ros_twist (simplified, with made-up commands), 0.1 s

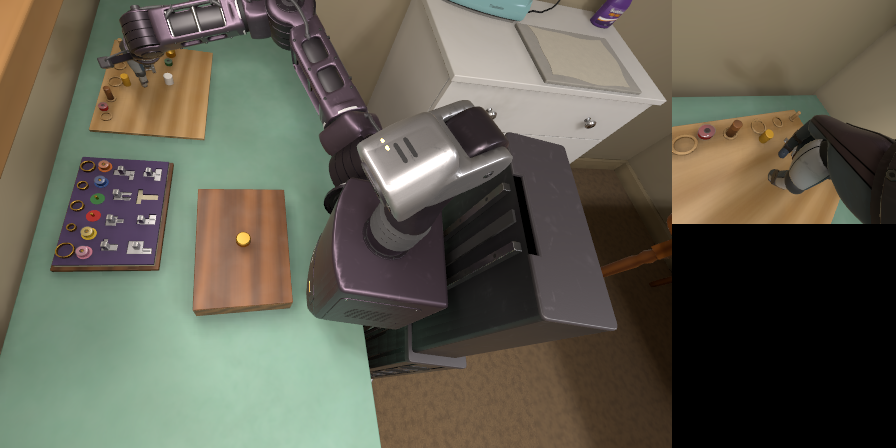R 562 -414 863, 1 -1 -100, 65 -76 2, 9, tips 12 24 104, 13 54 105, 5 37 62, -8 34 55, -18 33 50. Base. Camera 195 201 1490, -16 -47 -87, -97 -9 23

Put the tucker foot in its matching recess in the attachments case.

twist: {linear: {x: 0.061, y: -0.212, z: -0.024}, angular: {x: 0.05, y: 0.05, z: -0.58}}
gripper: {position: 0.009}
thumb: {thumb_x: 0.000, thumb_y: 0.000, thumb_z: 0.000}
index: {index_x: 0.000, index_y: 0.000, index_z: 0.000}
middle: {middle_x: 0.000, middle_y: 0.000, middle_z: 0.000}
ring: {ring_x: 0.000, ring_y: 0.000, ring_z: 0.000}
little: {little_x: 0.000, little_y: 0.000, little_z: 0.000}
cmd_vel: {linear: {x: 0.000, y: 0.000}, angular: {z: 0.00}}
